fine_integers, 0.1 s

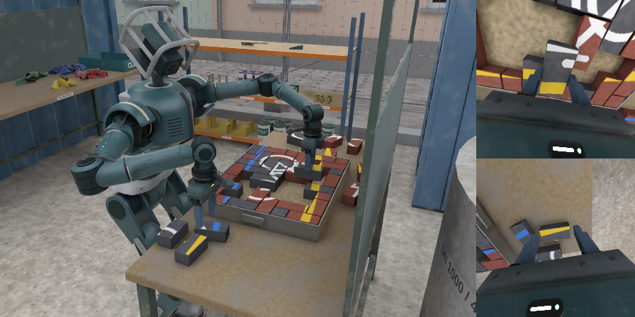R 408 -360 170, -1 0 -100, 0 -100 0, 68. L 569 184 129, 1 0 -100, 0 100 0, 52. Base. Camera 907 -1246 811, -37 83 -41, 91 41 0
40771,-36019,17035,31397,-49,-83,6777,56950,18441,12875,42,31357,7,5177,0,0,0

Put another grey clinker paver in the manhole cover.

40737,-36028,17044,31398,-48,-76,6777,57093,18588,12113,107,31350,7,4077,1,-4,1
